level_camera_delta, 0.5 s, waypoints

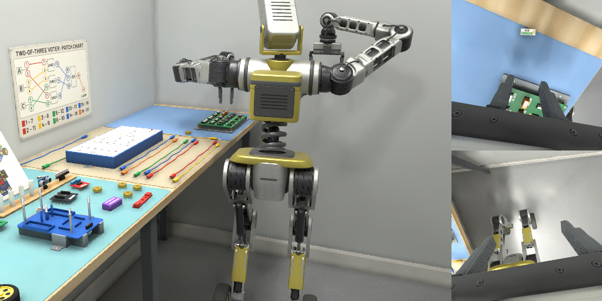R 422 270 1958, 1 100 0, 98 -1 -19, 110. L 11 463 2251, 1 100 3, 98 0 -18, 42. Base. Camera 536, 1 30 95, 100 -2 0

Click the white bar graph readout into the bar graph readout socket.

R500500500 L499533578506480499500 B500500500
